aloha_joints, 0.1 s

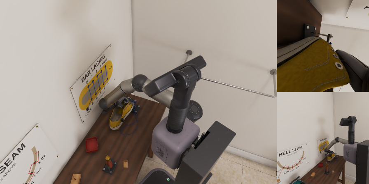R joints 110 -12 23 72 118 93 -86, 466 -116 83, -59 -45 -67, 58 -82 5, 0, tips 15 33 91, 16 43 93, 6 38 53, -8 35 48. Torso joints 747. Base. Camera -161 426 1098, 48 -49 -73, -71 -71 0
[1.919, -0.216, 0.397, 1.252, 2.064, 1.622, -1.497, 0.00, 0.015, 0.033, 0.091, 0.016, 0.043, 0.093, 0.006, 0.038, 0.053, -0.008, 0.035, 0.048, 0.747, 0.000, 0.000, 0.000]

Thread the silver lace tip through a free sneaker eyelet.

[1.943, -0.195, 0.412, 1.275, 2.070, 1.585, -1.460, 0.00, 0.020, 0.057, 0.072, 0.022, 0.021, 0.071, 0.006, 0.038, 0.052, -0.009, 0.036, 0.047, 0.747, 0.000, 0.000, 0.000]
